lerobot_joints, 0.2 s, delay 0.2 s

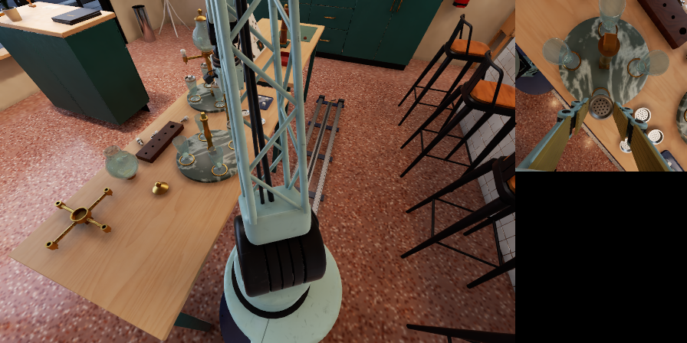R joints 55 27 124 0 29 -99, 381 -492 162, 0 0 -100, 70 -72 0, 57. Torso joints 54. Base. Camera 9 140 727, 24 -58 -78, -93 -38 0
{"j1.pos": 54.6, "j2.pos": 27.2, "j3.pos": 123.8, "j4.pos": 0.1, "j5.pos": 29.0, "j6.pos": -98.9, "grip.pos": 32, "t1.pos": 54.2, "forward.pos": 0.0, "left.pos": 0.0, "turn_left.pos": 0.0}

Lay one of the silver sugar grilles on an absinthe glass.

{"j1.pos": 54.5, "j2.pos": 27.3, "j3.pos": 123.8, "j4.pos": 0.0, "j5.pos": 29.0, "j6.pos": -98.9, "grip.pos": 41, "t1.pos": 54.1, "forward.pos": 0.0, "left.pos": 0.0, "turn_left.pos": 0.0}
